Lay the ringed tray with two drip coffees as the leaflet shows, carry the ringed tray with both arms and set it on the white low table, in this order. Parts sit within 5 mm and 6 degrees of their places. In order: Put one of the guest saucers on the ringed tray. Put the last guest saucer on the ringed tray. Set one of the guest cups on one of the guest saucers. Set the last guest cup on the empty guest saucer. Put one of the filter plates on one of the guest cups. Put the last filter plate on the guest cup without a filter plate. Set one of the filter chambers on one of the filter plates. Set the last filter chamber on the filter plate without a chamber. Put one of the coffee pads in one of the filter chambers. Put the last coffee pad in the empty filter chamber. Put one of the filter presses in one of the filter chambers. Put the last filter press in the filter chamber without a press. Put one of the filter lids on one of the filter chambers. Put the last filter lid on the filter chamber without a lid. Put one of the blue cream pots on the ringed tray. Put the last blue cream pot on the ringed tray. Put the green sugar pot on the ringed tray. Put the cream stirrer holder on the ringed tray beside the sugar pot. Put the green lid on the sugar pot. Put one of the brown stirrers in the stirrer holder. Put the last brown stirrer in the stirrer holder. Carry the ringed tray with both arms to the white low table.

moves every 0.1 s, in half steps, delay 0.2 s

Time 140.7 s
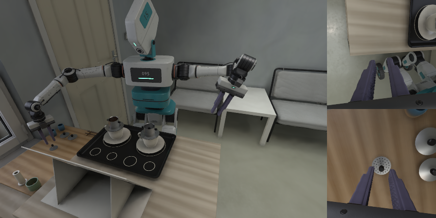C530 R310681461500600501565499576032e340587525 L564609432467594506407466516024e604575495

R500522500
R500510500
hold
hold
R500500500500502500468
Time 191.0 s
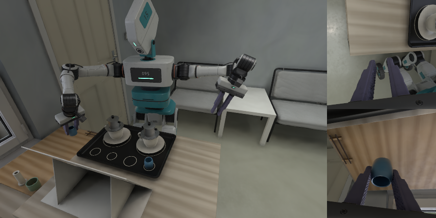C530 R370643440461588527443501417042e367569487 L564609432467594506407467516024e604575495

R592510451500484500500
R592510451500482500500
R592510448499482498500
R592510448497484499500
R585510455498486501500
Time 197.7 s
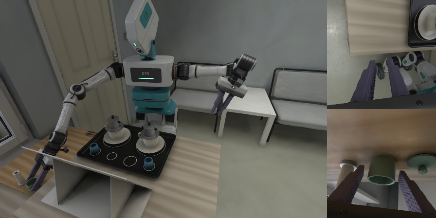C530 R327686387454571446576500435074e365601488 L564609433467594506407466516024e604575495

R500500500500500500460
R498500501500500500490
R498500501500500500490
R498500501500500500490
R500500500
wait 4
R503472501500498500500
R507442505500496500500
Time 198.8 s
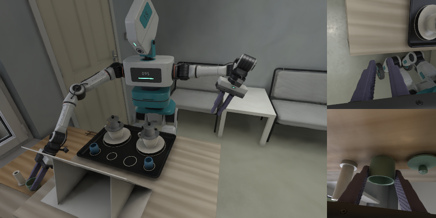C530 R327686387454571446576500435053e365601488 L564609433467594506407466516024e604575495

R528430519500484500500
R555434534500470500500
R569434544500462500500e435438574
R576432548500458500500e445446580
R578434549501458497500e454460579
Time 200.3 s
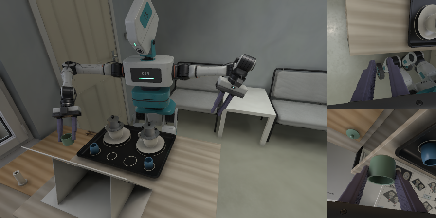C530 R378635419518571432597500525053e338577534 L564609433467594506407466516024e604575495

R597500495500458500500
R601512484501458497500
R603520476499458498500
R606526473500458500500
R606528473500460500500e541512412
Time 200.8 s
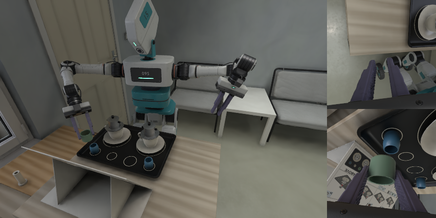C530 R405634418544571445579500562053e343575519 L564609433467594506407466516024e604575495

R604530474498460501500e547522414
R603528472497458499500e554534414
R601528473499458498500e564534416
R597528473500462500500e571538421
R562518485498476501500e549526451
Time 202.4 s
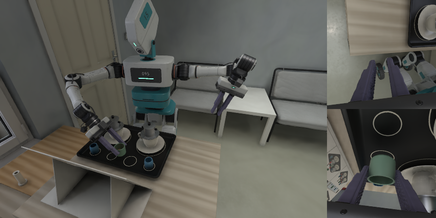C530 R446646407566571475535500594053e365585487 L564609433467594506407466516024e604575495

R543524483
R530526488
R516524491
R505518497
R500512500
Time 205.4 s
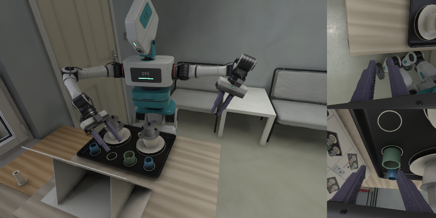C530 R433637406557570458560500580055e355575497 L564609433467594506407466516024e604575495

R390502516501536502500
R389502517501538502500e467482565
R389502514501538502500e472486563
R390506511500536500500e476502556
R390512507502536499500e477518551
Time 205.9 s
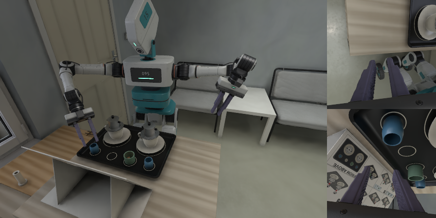C530 R402637411538570440584500554048e344571516 L564609433467594506407466516024e604575495

R389516501503538501500e482522542
R390520493501538502500e487526530
R391524488500536500500e491522521
R392530485500536500500e497514506
R392532481501538502500e502504495
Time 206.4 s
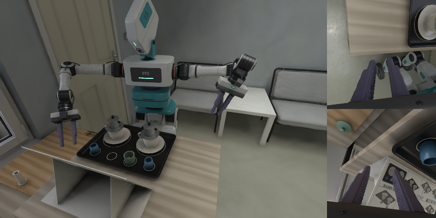C530 R372642410516571431598499522048e340577527 L564609433467594506407466516024e604575495

R393534478501538502500
R395532477498538501500
R393534478500538500500
R393536478501538502500
R394536480501538502500e514510458
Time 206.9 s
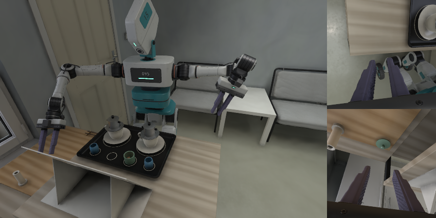C530 R342651405491571430599499486048e341579523 L564609433467594506407466516024e604575495

R394536480499538503500e518508454
R394534480498538501500
R402532482500534500500
R440520489501522502500
hold
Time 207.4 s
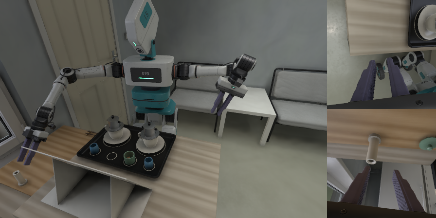C530 R313661399468571438588499453048e346584510 L564609432467594506407466516024e604575495

R497498499
hold
hold
hold
hold
R488520477
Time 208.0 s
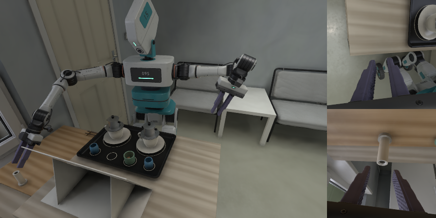C530 R310661399465571439586500450048e347584508 L564609433467594506407466516024e604575495

R475538457
R481544465498500501500
R491542487
R495540496
R498540496
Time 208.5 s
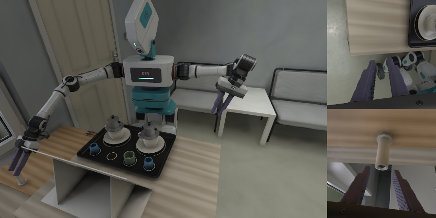C530 R307670393465571439586500450048e353593499 L564609432467594506407466516024e604575495

R499536498
R498526501
R500514500
hold
hold
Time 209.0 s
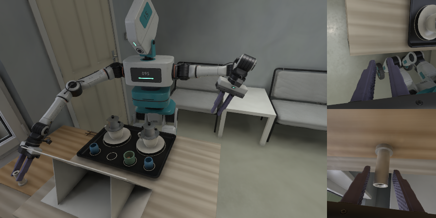C530 R307679392464571439586500450048e356599497 L564609433467594506407466516024e604575495

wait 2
R498500501500500500460
R498500501500500500460
R500500500500500500460
hold
R500500500500500500460
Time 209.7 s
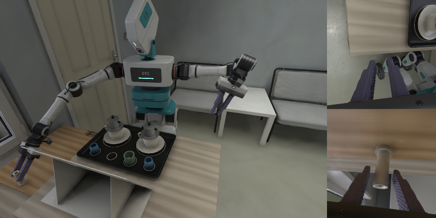C530 R306679392464571439586500450041e356599497 L564609433467594506407466516024e604575495

hold
hold
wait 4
R500472500
R500442500
R500416500
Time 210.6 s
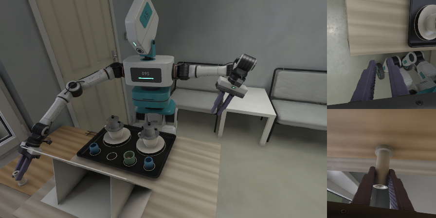C530 R306677392464570439586500450028e355598497 L564609432467594506407466516024e604575495

R503404501
R505400502500498500500
R512402501500494500500e483448527
R526406502499486498500e481452533
R541412505501480497500
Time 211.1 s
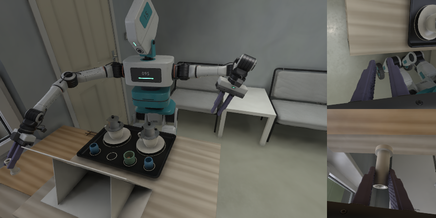C530 R308651392465570438587500451028e349583504 L564609433467594506407466516024e604575495

R551418507500472500500
R563424507500468500500
R568426509500466500500
R571426509500464500500
R574432510499462498500
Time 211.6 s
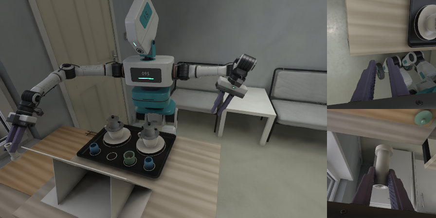C530 R322629394482571431597500475028e344575515 L564609432467594506407466516024e604575495

R578438510499462498500
R582446513500464500500
R585454515500464500500
R588464516502464499500e500490504
R591474517502464499500e501490502
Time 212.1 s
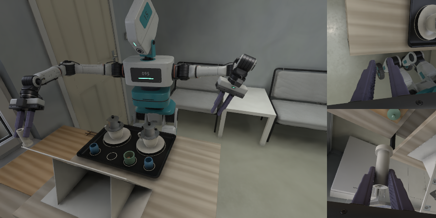C530 R344612398507570429600500510028e342573521 L564609432467594506407466516024e604575495

R596484519499464498500e499498503
R599490519499464498500
R600496521500464500500
R602500520500464500500
R600508521500464500500
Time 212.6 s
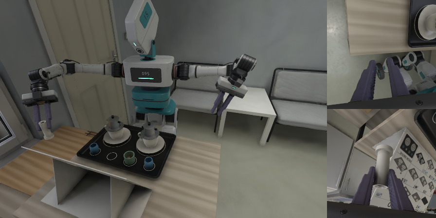C530 R371608403530571436590500543028e342572521 L564609433467594506407466516024e604575495

R595514521502464499500
R588526521501466497500e507504480
R584536521499466498500
R577546520500464500500
R572556520500464500500
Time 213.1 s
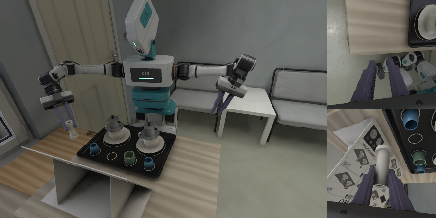C530 R397614409550570450571500570028e344573516 L564609432467594506407466516024e604575495

R569566518500464500500
R566572517500466500500
R562574519499466498500
R557570517500468500500
R533544512500480500500
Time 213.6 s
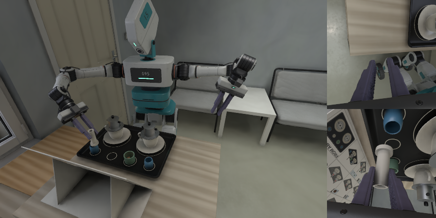C530 R416632414564570470543500590028e348582506 L564609432467594506407466516024e604575495

R511514503
hold
hold
R519510492
R540522485e520498473
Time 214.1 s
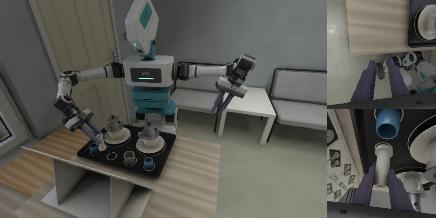C530 R420638416567570475535500594028e350585503 L564609432467594506407466516024e604575495

R548528483e521504471
R543526483e520508473
R528526489
R515524494
R506520499
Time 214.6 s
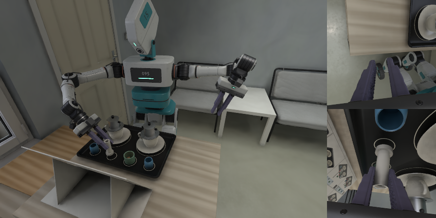C530 R431645412566571476535500594028e355586496 L564609432467594506407466516024e604575495

R501514502
hold
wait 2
R500500500500500500514
R500500500500500500512
hold
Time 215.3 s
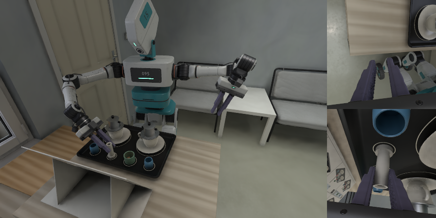C530 R431648412566571475535500594028e355588496 L564609432467594506407466516024e604575495

hold
hold
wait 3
R500466500
R500430500
R500412500
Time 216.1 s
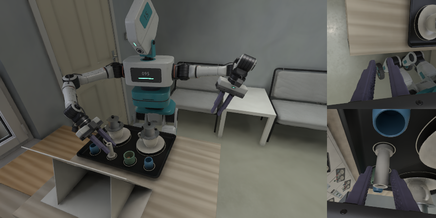C530 R431648412566571475535500594040e355587496 L564609432467594506407466516024e604575495

R493416499501502502500
R459440499501512502500
R424468502501524502496
R402488503502530504500e462482559
R393500503503534505500
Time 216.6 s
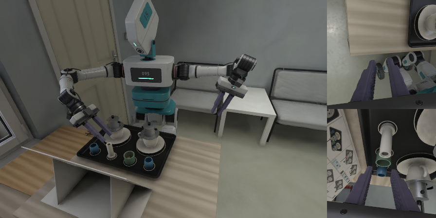C530 R425628412564571471541500591040e351578502 L564609432467594506407466516024e604575495

R392506501504536503506
R393512496504536503500
R399522489505536504500
R405530483503536505500
R411542478505534504500
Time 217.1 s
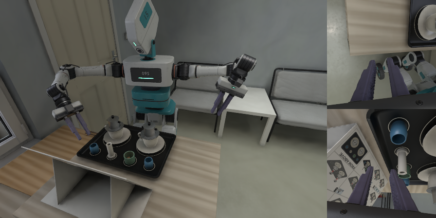C530 R396629412549574454569500572036e343577516 L564609433467594506407466516024e604575495

R417554472504534503500e500502500
R424564464504536503500
R428570459505538504500
R431576456505536504500
R431578456504536503500
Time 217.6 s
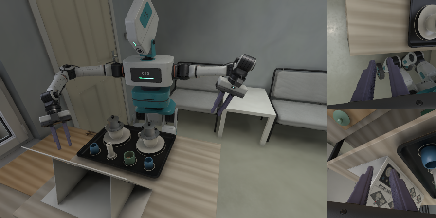C530 R373643404529577444589499545036e344579514 L564609433467594506407466516024e604575495

R432580455504536503500
R433580456504536503500
R433580456504538503500
R437574459504534503500
R462546475501520502500
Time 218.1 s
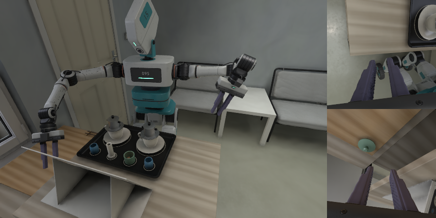C530 R354665392508580441599499512036e351587501 L564609432467594506407466516024e604575495

R488514491
hold
hold
hold
R500502500500502500500
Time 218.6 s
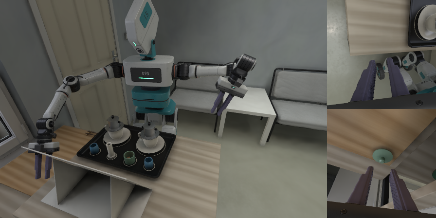C530 R347673387500581441600500500036e355591497 L564609433467594506407466516024e604575495

R499512489
R498532467
R501548459
R501550468
R498540483
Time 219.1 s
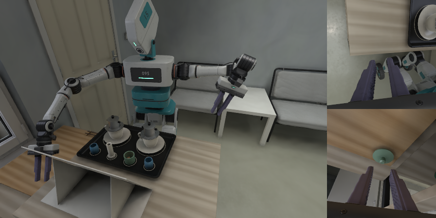C530 R347677383500581442600500499036e362598490 L564609433467594506407466516024e604575495

R499530494
R499520498
hold
hold
hold
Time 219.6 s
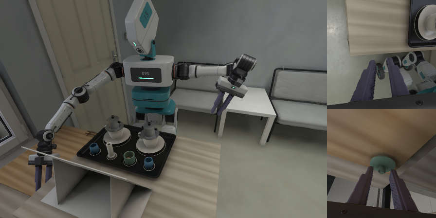C530 R347686380500581441600500499036e370606486 L564609432467594506407466516024e604575495

R500500500500500500465
R500500500
hold
hold
hold
hold
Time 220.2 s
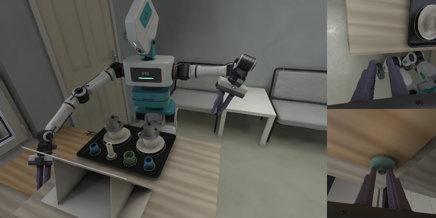C530 R347686380500581441600500499015e370606486 L564609433467594506407466516024e604575495

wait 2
R500470500
R504438503
R514414513500494500500
R528408526502490499500
R535402531502488499500e449422545
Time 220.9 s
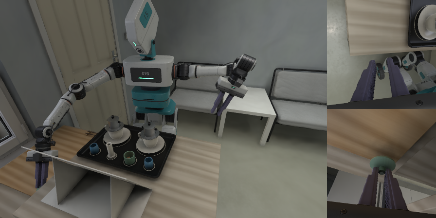C530 R348675381500581441600501501014e362596490 L564609433467594506407466516024e604575495

R538400532501486497500e461428546
R539400534501486497500
R536400533502486499500
R536400533502486499500
R537400530502486499500
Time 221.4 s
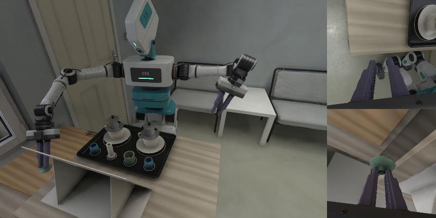C530 R357647390507581442599500512014e351577503 L564609433467594506407466516024e604575495

R537400530500486500500
R539400531500486500500
R542406532502486499500e496466522
R548414531502486499500e501464518
R559428530502486499500
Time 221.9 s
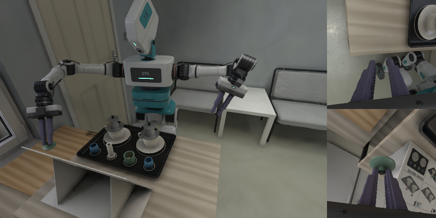C530 R368620398514581443597500524014e347567511 L564609433467594506407466516024e604575495

R567442528500486500500
R576456527500486500500
R585468527502486499500
R596480526501486497500
R603492526499486498500e511482492
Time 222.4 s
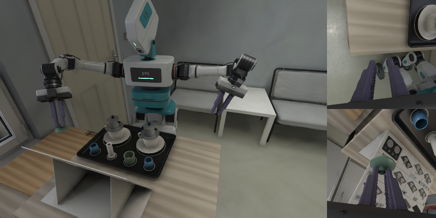C530 R387605406521581446593500537014e348561514 L564609433467594506407466516024e604575495

R605500525500486500500e516478487
R603508522500486500500e520482478
R598520518500486500500e520490473
R595532512501486497500e522494470
R588544507501488497500
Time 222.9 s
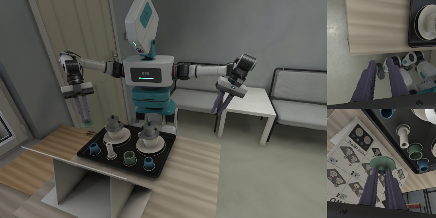C530 R415607413528581449588501548014e353556509 L564609433467594506407466516024e604575495

R583556503500488500500
R579570499500486500500
R574578494499486498500
R570582492499486498500
R564576493499488498500
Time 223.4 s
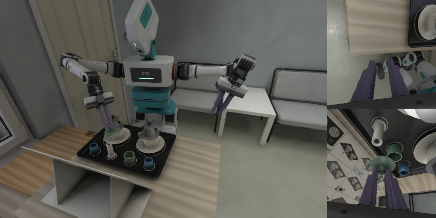C530 R438624413535581453581500559014e361559496 L564609432467594506407466516024e604575495

R538546495
R512514498500498500500
hold
hold
R516512483
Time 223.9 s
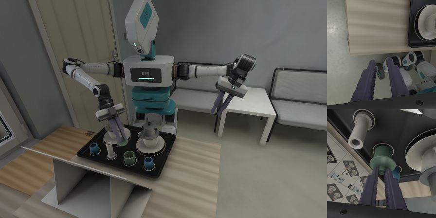C530 R447634412538581455577499563014e366563490 L564609433467594506407466516024e604575495

R530526463498500501500
R535530456e545512462
R534530461e542512468
R521530475
R506530490
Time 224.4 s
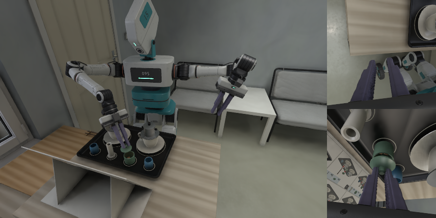C530 R455640404537581455577500564014e375566482 L564609432467594506407466516024e604575495

R501522497
R500516500
hold
hold
hold
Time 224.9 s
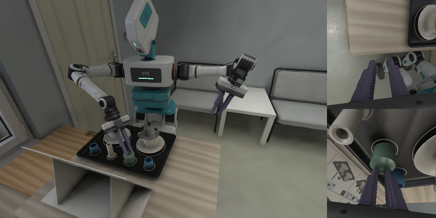C530 R456646402537581454577500564014e377569481 L564609432467594506407466516024e604575495

R500500500500500500515
R500500500500500500513
hold
hold
hold
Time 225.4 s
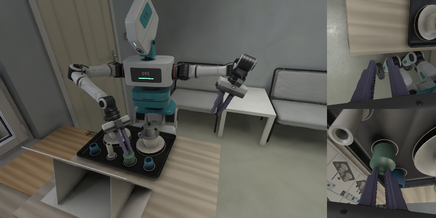C530 R456646402537581454577500564014e377569481 L564609433467594506407466516024e604575495

hold
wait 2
R500472500
R500442500
R500424500
R501420502
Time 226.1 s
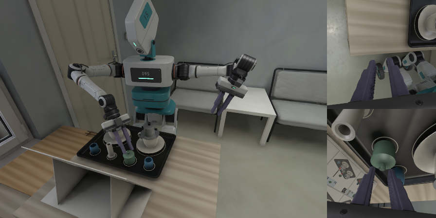C530 R455639402537581454577500563027e376566482 L564609432467594506407466516024e604575495

R500416500
R500414500
R499414498e505464513
R500420500e507468510
R500450500e506480506
